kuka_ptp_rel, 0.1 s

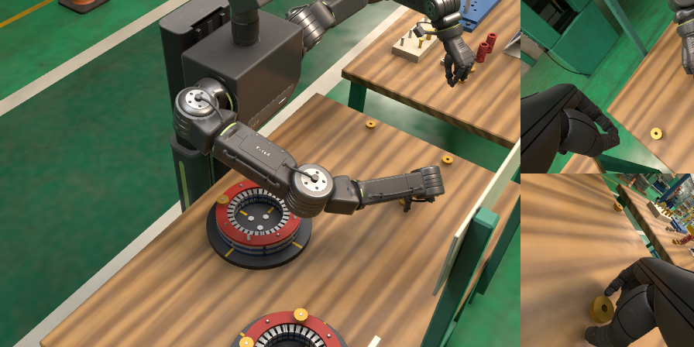R joints 75 1 -90 57 113 -69 -75, 487 115 15, 0 0 -100, -53 85 0, 28, tips 12 11 104, 12 67 106, 5 37 62, -8 34 55, -18 33 50. L joints 141 88 -124 118 91 -68 14, 453 359 238, 0 0 -100, -95 30 -1, 0, tips 12 -35 104, 15 -44 106, 5 -37 57, -8 -34 51, -18 -34 46. Torso joints 712. Base. Camera 801 -908 1172, -42 54 -72, 79 61 -1

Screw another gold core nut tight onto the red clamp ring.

R: GRIP(20.8)
